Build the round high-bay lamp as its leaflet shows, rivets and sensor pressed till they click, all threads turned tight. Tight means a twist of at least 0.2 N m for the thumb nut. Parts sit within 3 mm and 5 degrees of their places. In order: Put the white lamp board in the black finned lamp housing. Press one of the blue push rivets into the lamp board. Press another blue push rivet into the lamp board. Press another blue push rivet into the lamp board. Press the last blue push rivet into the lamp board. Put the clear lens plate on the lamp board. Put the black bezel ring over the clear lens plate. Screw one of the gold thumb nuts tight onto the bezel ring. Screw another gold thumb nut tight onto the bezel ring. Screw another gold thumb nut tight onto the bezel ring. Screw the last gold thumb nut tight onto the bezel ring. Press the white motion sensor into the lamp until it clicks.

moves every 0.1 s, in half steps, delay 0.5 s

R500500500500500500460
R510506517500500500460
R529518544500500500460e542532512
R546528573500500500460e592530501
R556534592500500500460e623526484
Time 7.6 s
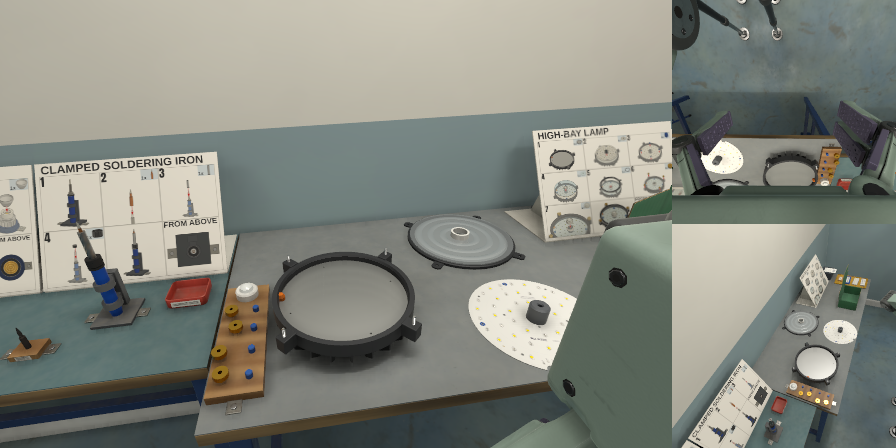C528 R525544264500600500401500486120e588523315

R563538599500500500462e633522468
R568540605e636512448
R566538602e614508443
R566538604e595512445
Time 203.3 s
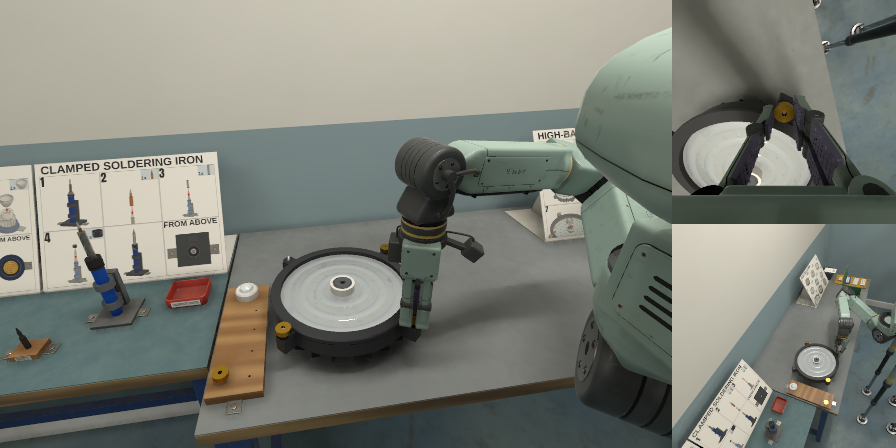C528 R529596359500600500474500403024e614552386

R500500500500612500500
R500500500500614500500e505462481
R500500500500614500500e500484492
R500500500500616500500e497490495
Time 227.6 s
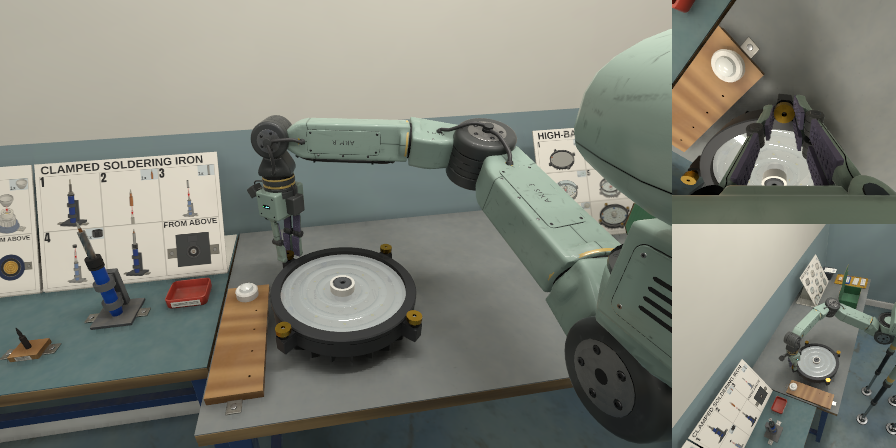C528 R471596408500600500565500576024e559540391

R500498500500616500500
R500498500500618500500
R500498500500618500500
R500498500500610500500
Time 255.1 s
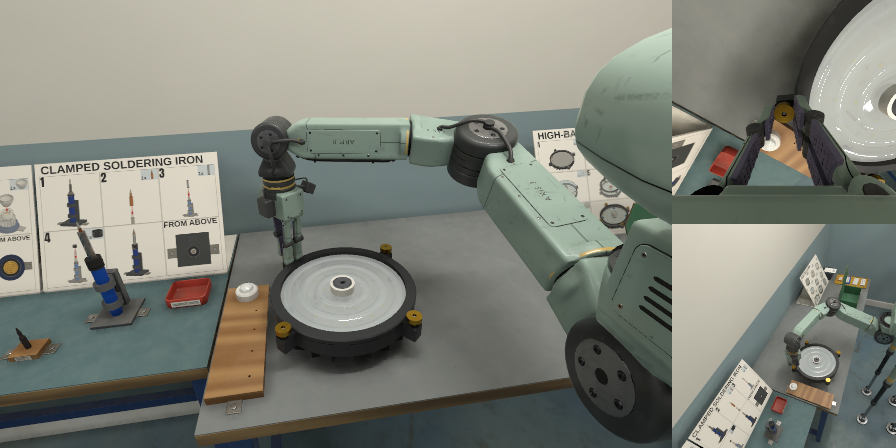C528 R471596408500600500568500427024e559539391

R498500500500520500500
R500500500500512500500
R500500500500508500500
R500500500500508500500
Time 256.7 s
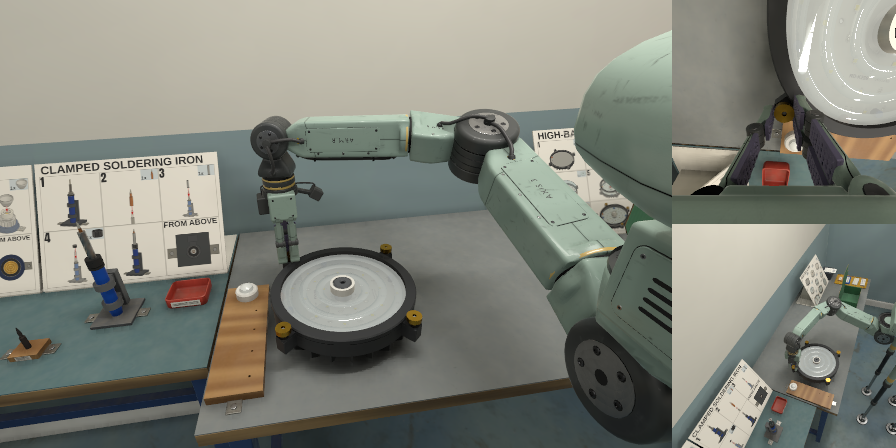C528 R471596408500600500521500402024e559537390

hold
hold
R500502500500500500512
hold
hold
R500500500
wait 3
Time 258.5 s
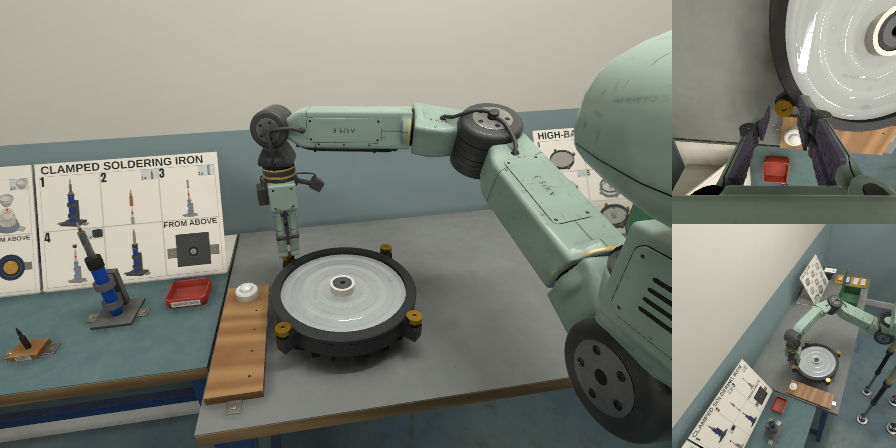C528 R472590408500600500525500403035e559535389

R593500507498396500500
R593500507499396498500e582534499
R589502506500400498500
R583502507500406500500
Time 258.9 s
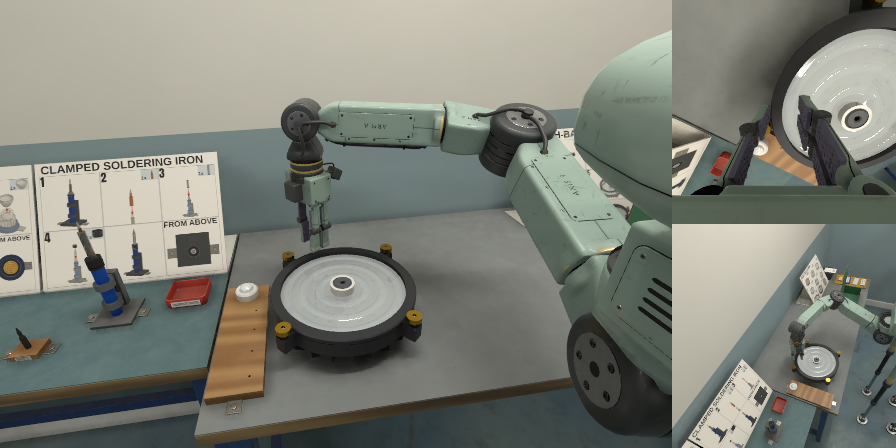C528 R487589409500600500575500433035e573535390

R567500503498424500500
R552500504499442498500
R540504503500466498500e534496485
R534506502e531478481
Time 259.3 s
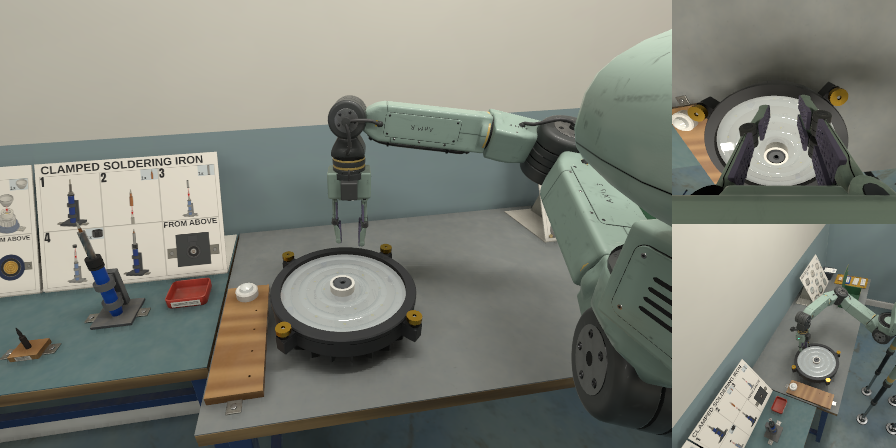C528 R505588411500600500600500495035e592541391

R520502501e518480486
R508500500498500500500
R500500500
hold
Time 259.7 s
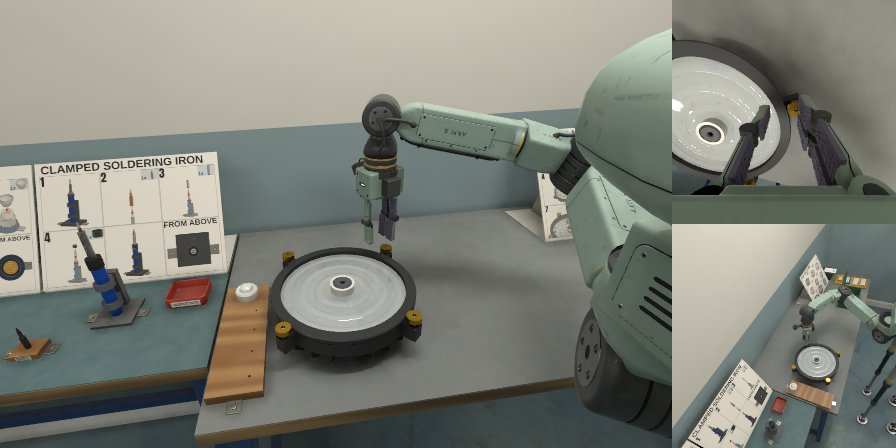C528 R521589412499600500584500554035e606546388

hold
R500516502
R499532504
R500534502
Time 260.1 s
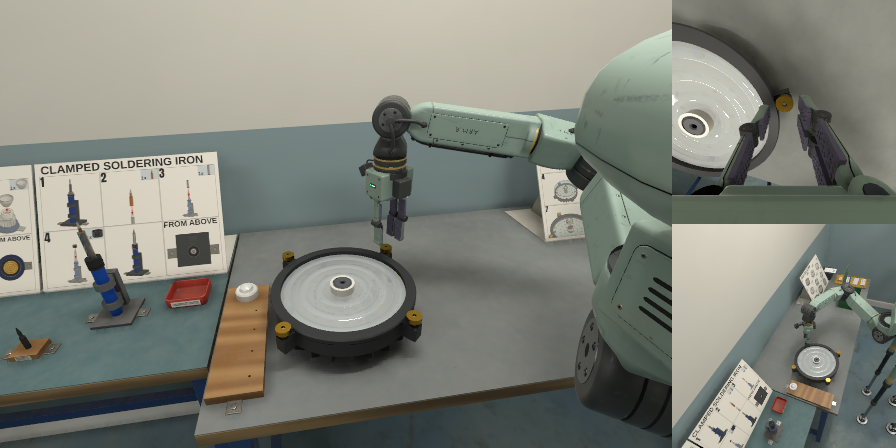C528 R525589412500600500583500556035e610543385

R500526500
R500514500
hold
hold
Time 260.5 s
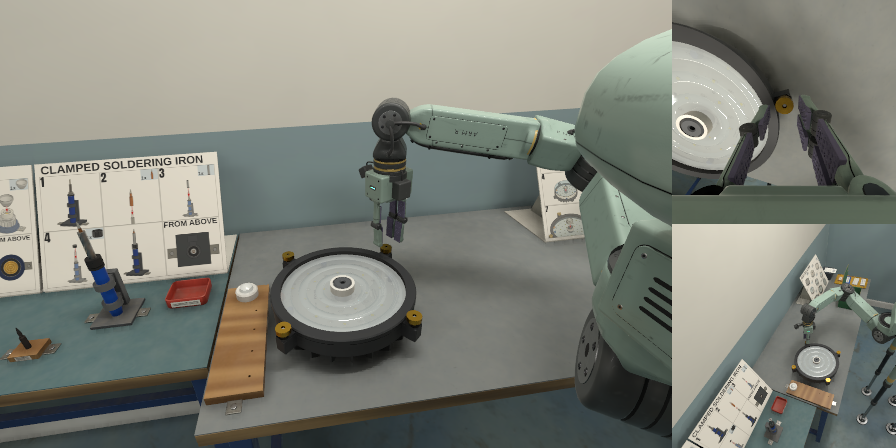C528 R525592413500600500583500556035e610544386

R500500500500500500476
hold
hold
hold
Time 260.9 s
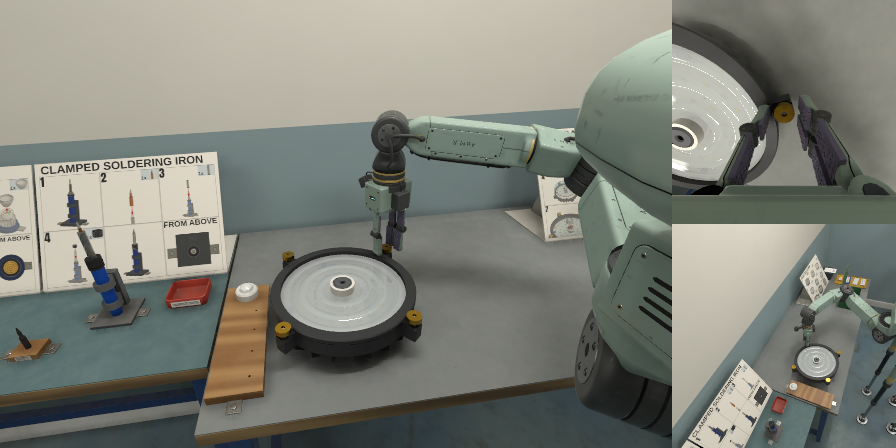C528 R525596413500600500583500556035e611547386

hold
hold
hold
hold
R500498500500510500500
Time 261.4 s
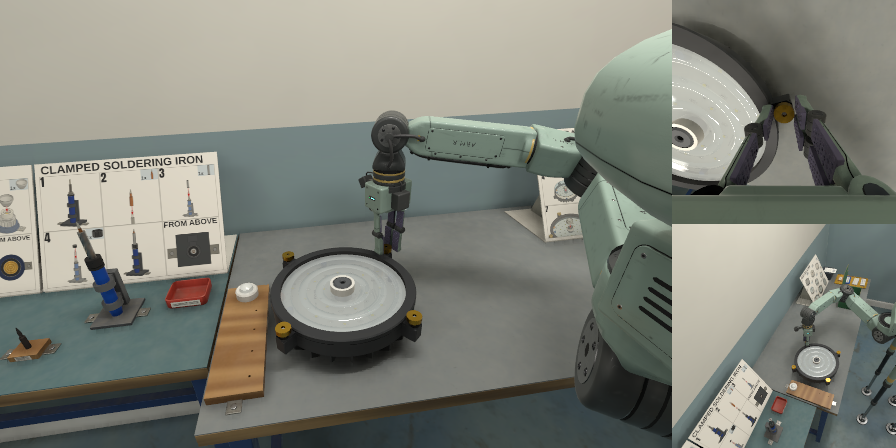C528 R525596413500600500583500556024e611547386

R500498500500522500500
R500498500500528500500
R500498500500526500500
R500500500500520500500
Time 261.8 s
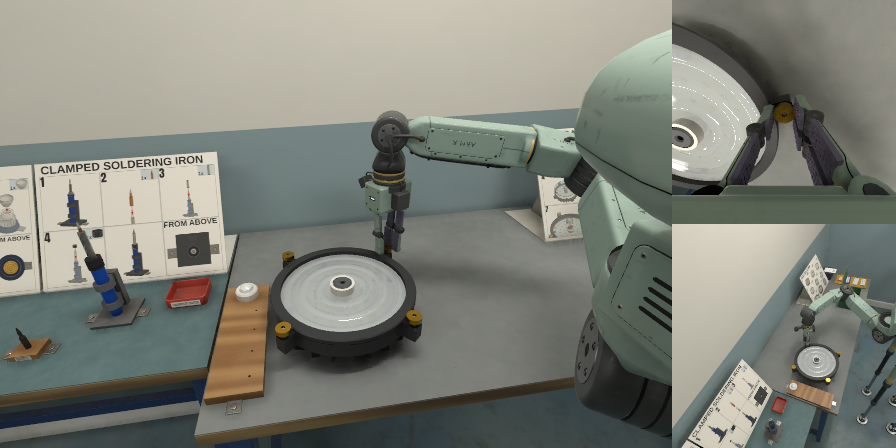C528 R525596413500600500583500556023e611547386

R500500500500514500500
R500500500500510500500
R500500500500510500500
R500500500500510500500
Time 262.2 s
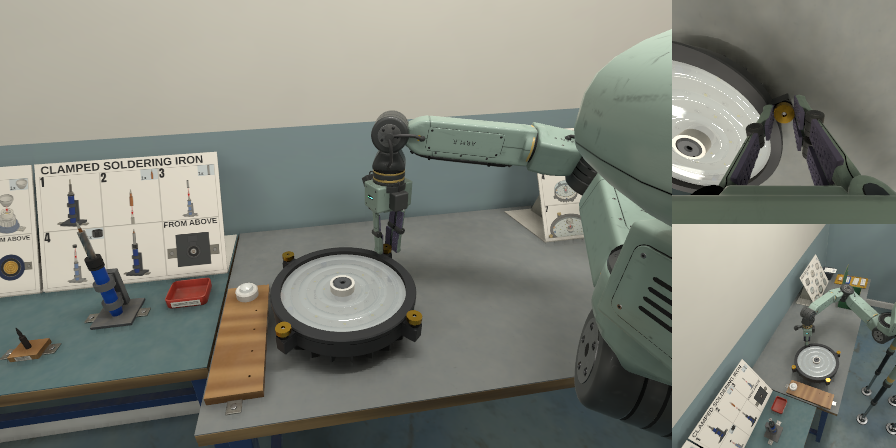C528 R525596413500600500590500543024e611546386

R500500500500512500500
R500500500500518500500
R500500500500522500500
R500500500500500500500
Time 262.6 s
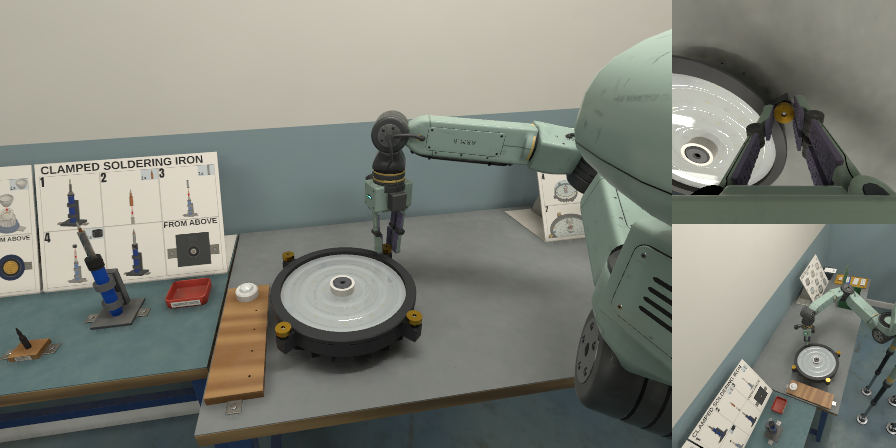C528 R525596413500600500594500535023e611545386

R500500500500490500500
hold
R500500500
hold
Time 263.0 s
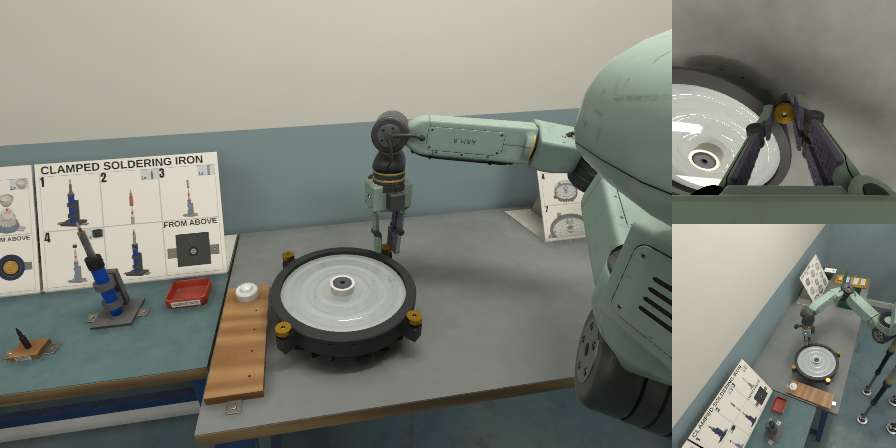C528 R525596413500600500597500525024e611544385

R500500500500498500512
hold
hold
hold
hold
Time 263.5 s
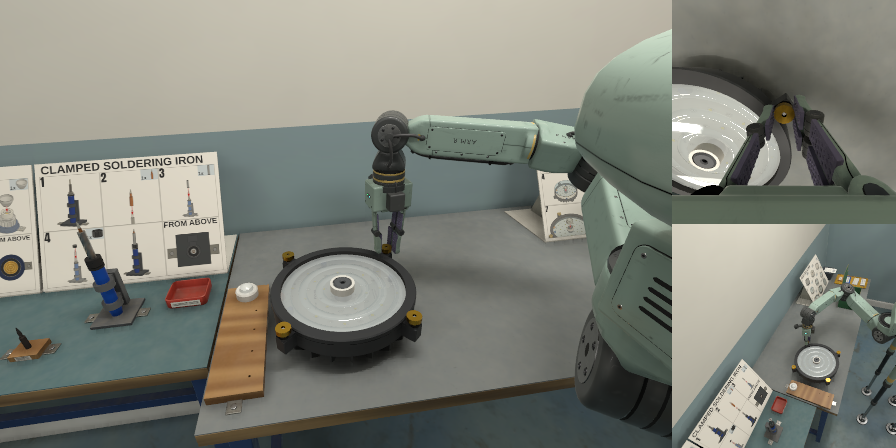C528 R525596413500600500596500527023e611544385

hold
R501472496500498500500
R502450484500492500500
R504460448500472500500
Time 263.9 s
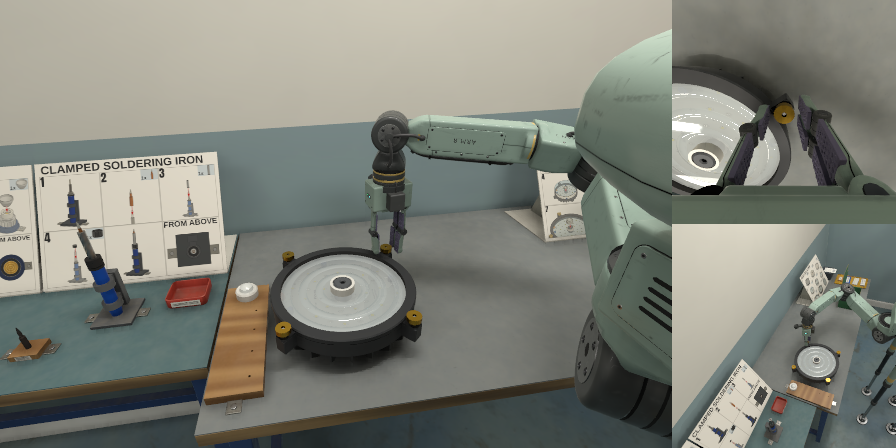C528 R525596413500600500596500527036e611544385

R507482409500452500500
R510496387500440500500
R511500373500434500500
R509500373498434500500e513518499
R511502375498434500500e501520504
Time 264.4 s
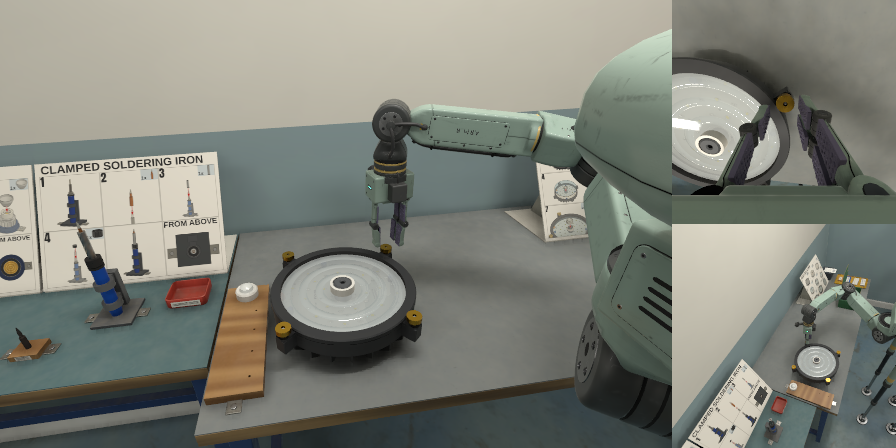C528 R525591411499600500595500530036e611541384

R509502393498442500500e498516508
R507502409498454500500e489510510
R506504432496472499500
R505506454496488499500
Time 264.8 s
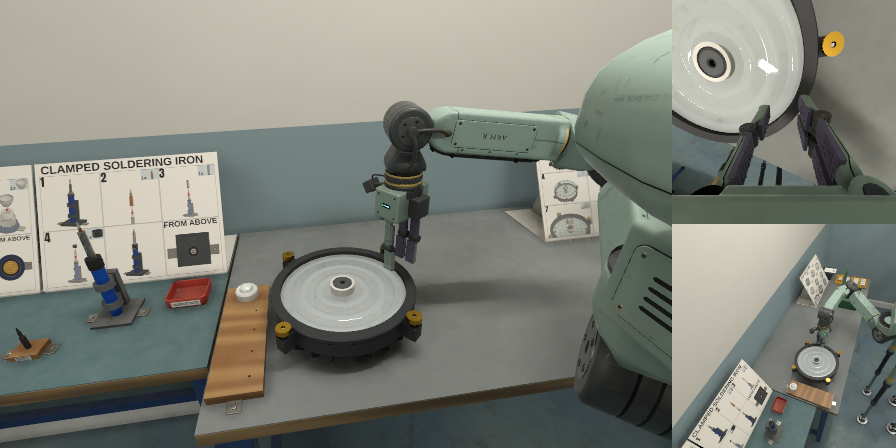C528 R527588385499600501570500571036e616541382

R502504476
hold
hold
hold
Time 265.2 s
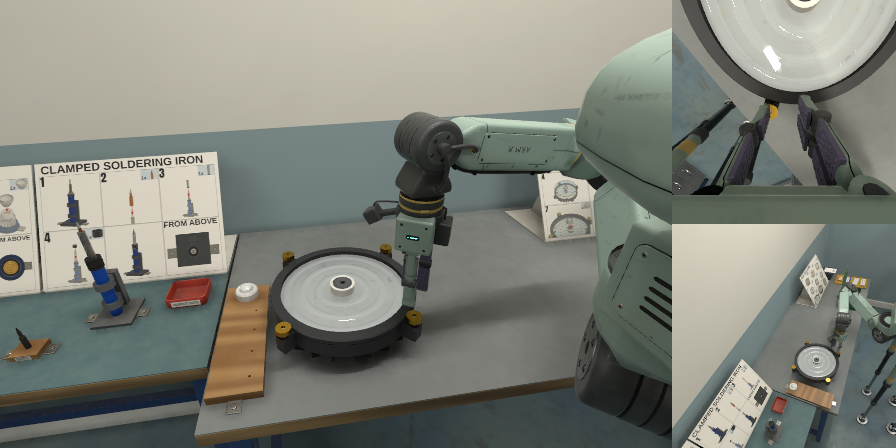C528 R529589363499600501538499593036e616544383

hold
R498516500
R498532500
R498534500
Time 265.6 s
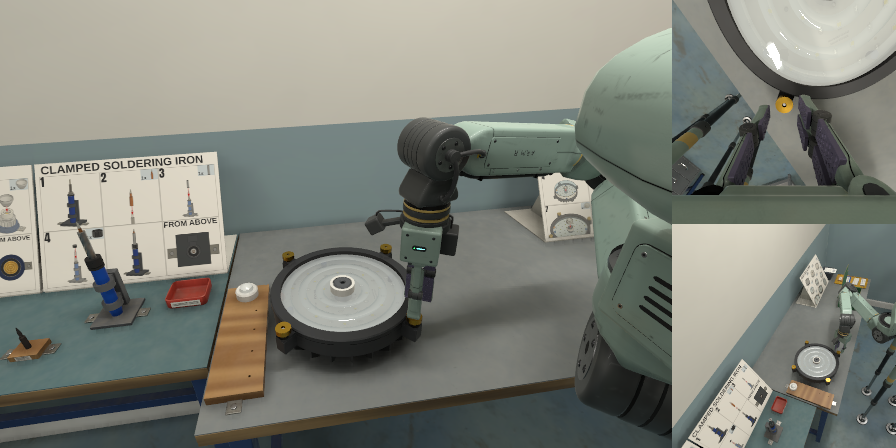C528 R530589358499600500535500594036e615544383

R500524500
R500512500
hold
hold
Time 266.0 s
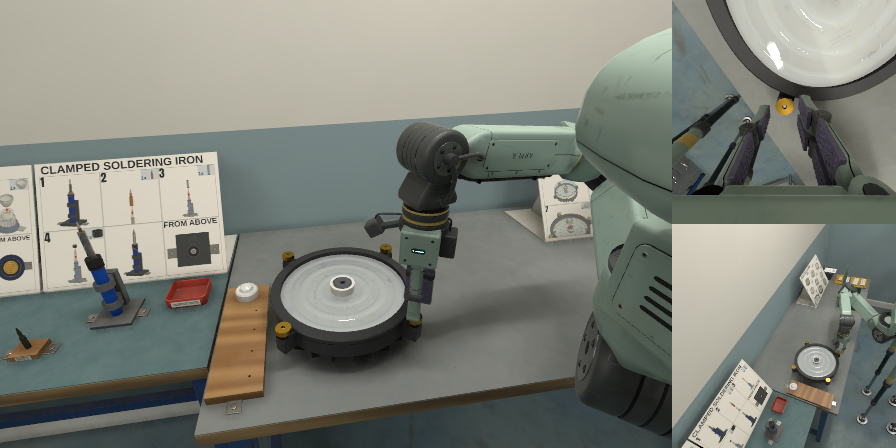C528 R529592358500600500535501594036e615545383

R500500500500500500476
hold
hold
hold
